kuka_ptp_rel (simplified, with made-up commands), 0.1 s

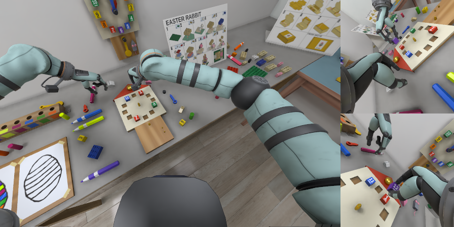R joints 91 20 -65 79 69 -62 58, 578 159 849, 5 19 -98, 72 67 16, 9, tips 13 24 104, 13 53 105, 6 38 53. L joints 56 81 -40 96 128 -69 -21, 549 314 846, 0 0 -100, -50 87 0, 18, tips 12 -18 105, 13 -61 105, 5 -36 62. Torso joints 145. Base. Head 0 45. Camera 206 2 1236, 50 0 -87, 0 -100 0

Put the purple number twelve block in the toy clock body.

R: PTP_REL {A1 -1.01, A2 -1.96, A3 -0.40, A4 -1.31, A5 -3.31, A6 -1.38, A7 5.41}
R: GRIP(0.0)
L: PTP_REL {A1 0.04, A2 -0.01, A3 -0.02, A4 0.03, A5 -0.05, A6 0.00, A7 0.07}
L: GRIP(17.6)
